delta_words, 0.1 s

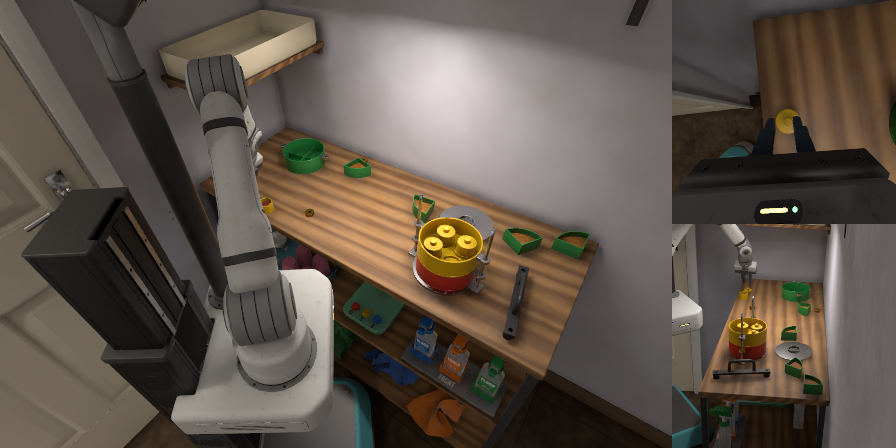R -357 748 978, -31 92 25, 64 1 77, 25. Base. Camera 810, -5 70 72, 100 7 0

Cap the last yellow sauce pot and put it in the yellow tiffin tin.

R left 3 down 4 away 4 tipaway 0 B500500500
